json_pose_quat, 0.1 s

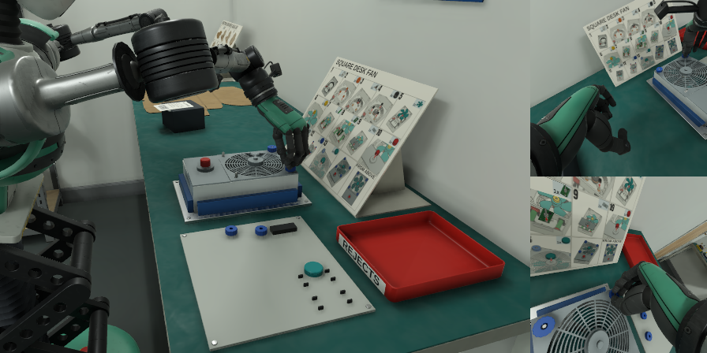R 601 -82 94, 0 1 -100, 67 -74 -1, 4, tips 15 37 124, 21 55 124, 4 58 124, -12 61 122, -27 63 110. L 465 245 169, -3 -30 -95, -100 10 0, 31, tips 16 -15 107, 16 -78 107, 6 -43 74, -10 -40 66, -22 -39 59. Base. Camera 287 -856 433, 29 86 -42, 95 -31 2
{"right": {"position": [0.601, -0.082, 0.094], "rotation": [0.006, -0.933, -0.359, -0.001], "gripper": 0.004, "thumb": [0.015, 0.037, 0.124], "index": [0.021, 0.055, 0.124], "middle": [0.004, 0.058, 0.124], "ring": [-0.012, 0.061, 0.122], "little": [-0.027, 0.063, 0.110]}, "left": {"position": [0.465, 0.245, 0.169], "rotation": [0.115, 0.665, -0.731, 0.103], "gripper": 0.031, "thumb": [0.016, -0.015, 0.107], "index": [0.016, -0.078, 0.107], "middle": [0.006, -0.043, 0.074], "ring": [-0.010, -0.040, 0.066], "little": [-0.022, -0.039, 0.059]}, "base": [0.000, 0.000, 0.000]}

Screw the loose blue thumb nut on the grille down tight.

{"right": {"position": [0.601, -0.085, 0.102], "rotation": [0.006, -0.934, -0.358, 0.001], "gripper": 0.024, "thumb": [0.015, 0.028, 0.124], "index": [0.021, 0.068, 0.126], "middle": [0.004, 0.067, 0.126], "ring": [-0.012, 0.067, 0.122], "little": [-0.027, 0.069, 0.109]}, "left": {"position": [0.465, 0.244, 0.170], "gripper": 0.030, "thumb": [0.015, -0.015, 0.107], "little": [-0.021, -0.039, 0.060]}}
